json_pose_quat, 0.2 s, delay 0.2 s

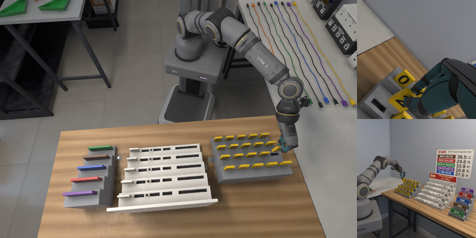R 512 460 982, 10 4 -99, 93 36 11, 0, tips 13 29 104, 14 45 106, 5 37 57. Base. Camera 822 185 1625, -43 -14 -89, -29 96 -1
{"arm": {"position": [0.512, 0.460, 0.982], "rotation": [0.031, 0.564, 0.824, 0.047], "gripper": 0.000, "thumb": [0.013, 0.029, 0.104], "index": [0.014, 0.045, 0.106], "middle": [0.005, 0.037, 0.057]}, "base": [0.000, 0.000, 0.000]}

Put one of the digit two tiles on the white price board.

{"arm": {"position": [0.533, 0.356, 0.997], "thumb": [0.014, 0.038, 0.102], "index": [0.015, 0.036, 0.103], "middle": [0.005, 0.037, 0.053]}}
